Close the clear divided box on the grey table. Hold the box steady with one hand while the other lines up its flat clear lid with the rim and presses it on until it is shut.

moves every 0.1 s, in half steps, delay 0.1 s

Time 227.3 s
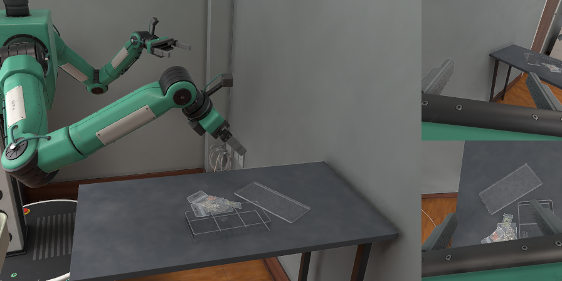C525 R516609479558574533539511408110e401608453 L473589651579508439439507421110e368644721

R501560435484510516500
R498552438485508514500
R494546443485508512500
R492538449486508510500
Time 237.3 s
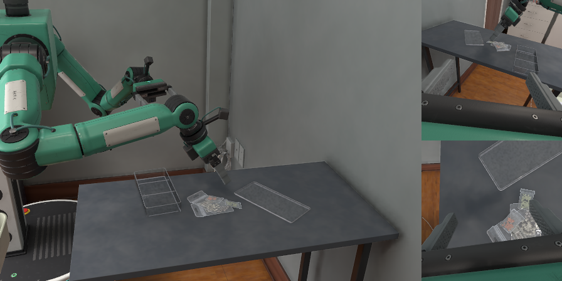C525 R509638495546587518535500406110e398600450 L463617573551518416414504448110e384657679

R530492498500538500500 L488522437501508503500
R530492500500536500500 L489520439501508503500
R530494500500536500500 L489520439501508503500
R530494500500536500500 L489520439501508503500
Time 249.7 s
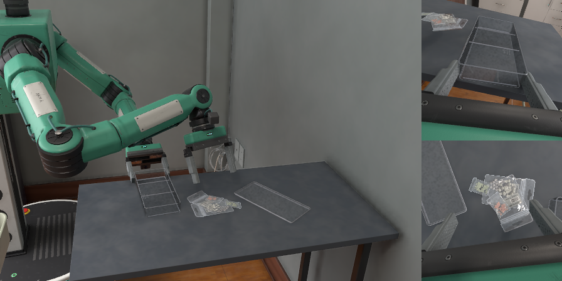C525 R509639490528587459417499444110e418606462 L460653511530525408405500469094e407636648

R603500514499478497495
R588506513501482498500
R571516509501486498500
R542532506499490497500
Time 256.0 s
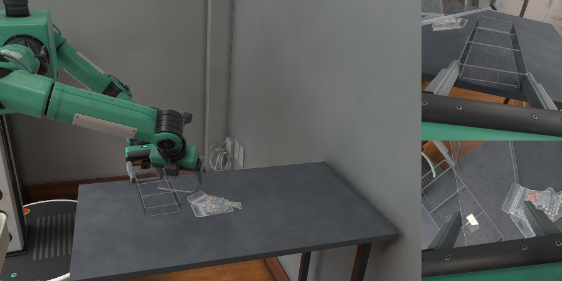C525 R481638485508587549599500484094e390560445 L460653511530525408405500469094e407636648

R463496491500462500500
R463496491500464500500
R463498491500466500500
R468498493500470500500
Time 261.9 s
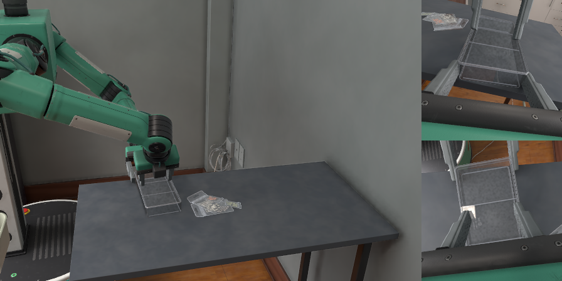C525 R464646495490587548595495530066e389559445 L460653511531525408405500468094e407636647

L494498498
hold
hold
R506540502501500490500 L494498498
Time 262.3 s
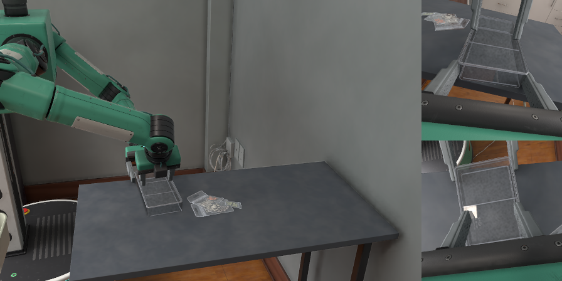C525 R465647496489587548595496530066e390561445 L460653512532525408405500467094e406637647

R501540503500500494500
R501538503497500497500
R501538503495500502500
R501536503496500507500 L494498498
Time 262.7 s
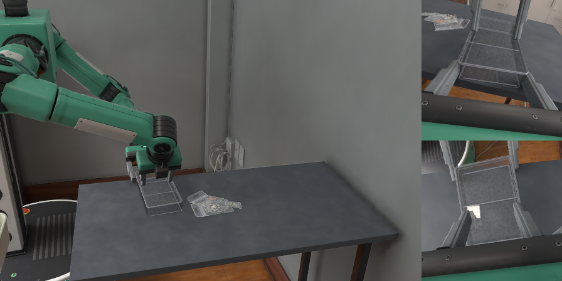C525 R465647496485587547596500529064e391562445 L460653512532524408405500467094e406637647

R501536503495500509500
R499538502495500502500
R497540501498502495500
hold
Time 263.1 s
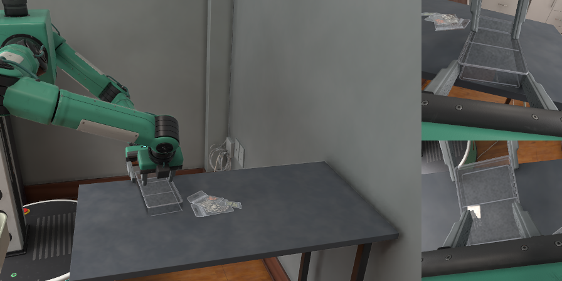C525 R465647496485587547595501530062e392564445 L460653512532524408405500467094e406637647

R497540501498500499500
hold
hold
R497526501
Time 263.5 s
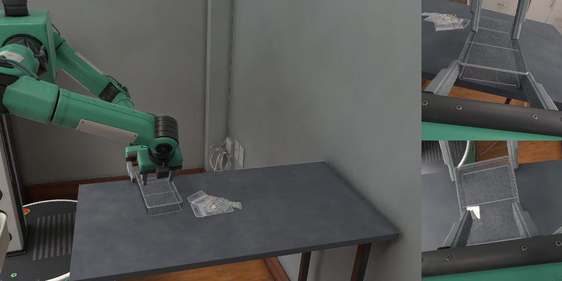C525 R465647496485587547596500530062e392563445 L460653512532524408405500467094e406637647

R497512501
R497498501497500497500
R497482501 L494498498500504500516
R497470503
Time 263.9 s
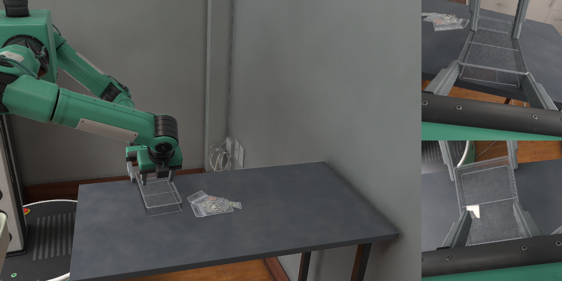C525 R465647495486587546596500529064e391562445 L460653511530524408405500469094e406637647

R495464502500500500540 L495498502
R498458495500500500540
R502450488500500500540 L495498502
R503444484500500500521 L494494511
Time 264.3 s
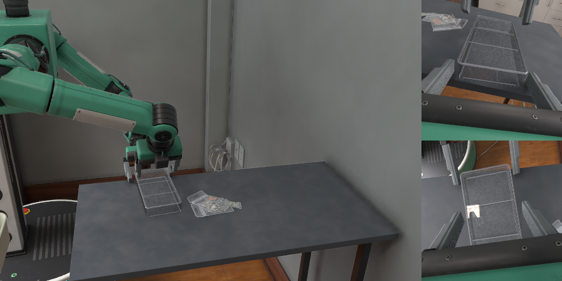C525 R465638495486588546596500529100e389558445 L460652511530524408405500469110e407636648

R504440482 L490488522
R501442484 L484480541
R501448485 L479474556e489518556
R502456488 L474468571e487516568
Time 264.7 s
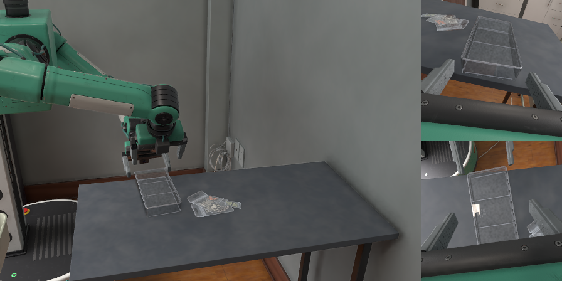C525 R466626491486587546596500529110e386555445 L458650518530525408405500469110e406638653

R503466491 L472464577e487514574
R500478494 L473466573e489508570
R499486497 L477472562
R498492499 L483478545
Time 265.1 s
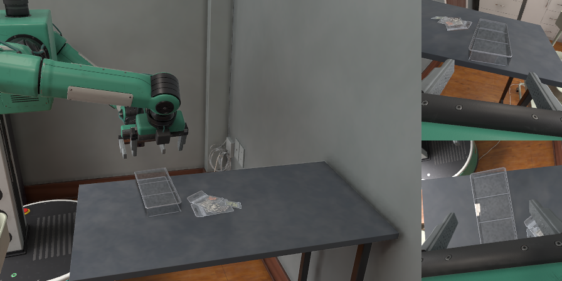C525 R467620489486587546596500529110e385553446 L452642534530525408405500469110e402642668

L488488528
L494494513
hold
hold
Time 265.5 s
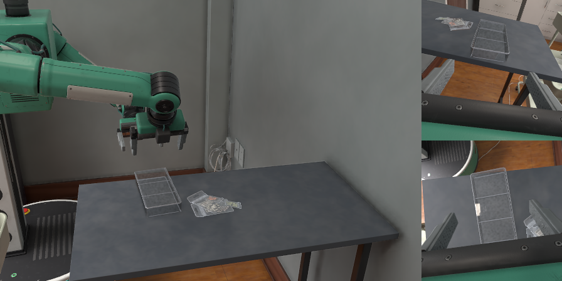C525 R467619489486587546596500529110e385553446 L451640539530525408405500469110e401643675

R497498501
hold
hold
hold
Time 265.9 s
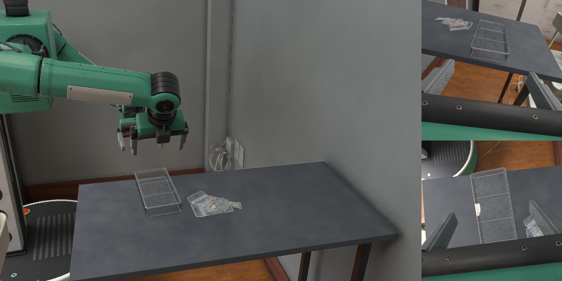C525 R467619489486587546596500529110e385553446 L451640539530525408405500469110e401643675

hold
hold
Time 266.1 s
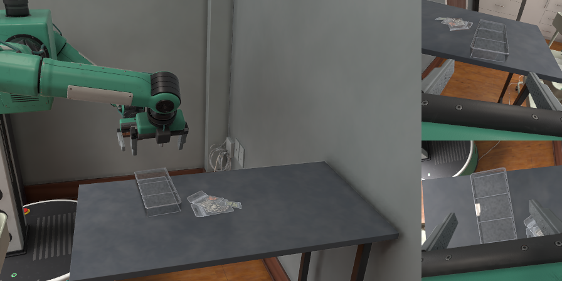C525 R467619489486587546596500529110e385553446 L451640539530525408405500469110e401643675

hold
hold
hold
hold
hold
hold
hold
hold
hold
hold
hold
hold
hold
hold
hold
hold
hold
hold
hold
hold
hold
hold
hold
hold
hold
R497498501
done
